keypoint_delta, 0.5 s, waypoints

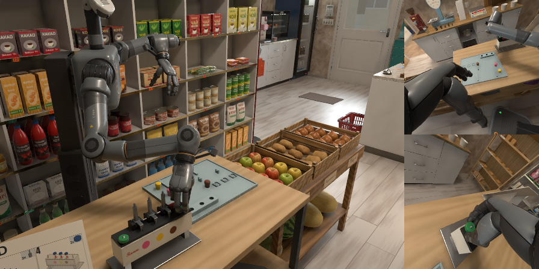R -55 621 860, 0 100 -1, -26 -1 -97, 23, tips 14 27 123, 25 66 125, 6 67 125, -14 42 56. L -193 397 1465, -34 92 -18, -80 -19 57, 96, tips 17 13 122, 29 -106 123, 6 -107 125, -18 -107 121. Base. Camera 1616, 0 40 92, 100 0 0

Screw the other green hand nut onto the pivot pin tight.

R490468525495500515507499484t502494501i500506500m500505499r500498508 L499500500
